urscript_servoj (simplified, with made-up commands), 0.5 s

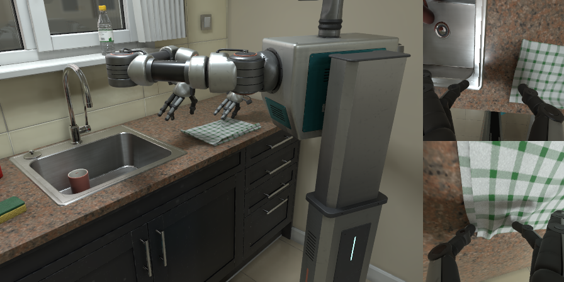R joints 79 5 -94 62 88 -62 -66, 709 31 198, 9 31 -95, -54 81 22, 67, tips 0 -43 145, 23 100 131, 0 42 147, -23 102 129. L joints 91 62 -91 109 -100 88 -17, 504 333 314, 14 10 -99, 43 -90 -3, 90, tips 0 55 145, 23 -103 129, 0 -52 147, -23 -102 129. Torso joints 779. Base. Camera -783 679 750, 86 -32 -39, -35 -94 -2
right: servoj([1.3758, 0.0953, -1.6386, 1.0853, 1.5441, -1.0886, -1.1550])
right: rq_move(120)
right: set_thumb([0.000, -0.043, 0.145])
right: set_index([0.023, 0.100, 0.131])
right: set_middle([0.000, 0.042, 0.147])
right: set_ring([-0.023, 0.102, 0.129])
left: servoj([1.5818, 1.0794, -1.5945, 1.9060, -1.7406, 1.5370, -0.2959])
left: rq_move(74)
left: set_thumb([0.000, 0.055, 0.145])
left: set_index([0.023, -0.103, 0.129])
left: set_middle([0.000, -0.052, 0.147])
left: set_ring([-0.023, -0.102, 0.129])
set_torso([0.779])
set_base([0.000, 0.000, 0.0000])

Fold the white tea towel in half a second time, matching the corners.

right: servoj([1.3641, 0.0742, -1.6269, 1.0389, 1.5584, -1.0834, -1.1870])
right: rq_move(117)
right: set_thumb([0.000, -0.044, 0.145])
right: set_index([0.023, 0.103, 0.129])
right: set_ring([-0.023, 0.103, 0.129])
left: servoj([1.5810, 1.0777, -1.5946, 1.9004, -1.7397, 1.5360, -0.2997])
left: rq_move(73)
left: set_thumb([0.000, 0.055, 0.144])
left: set_middle([0.000, -0.053, 0.146])
set_base([0.000, 0.000, 0.0003])
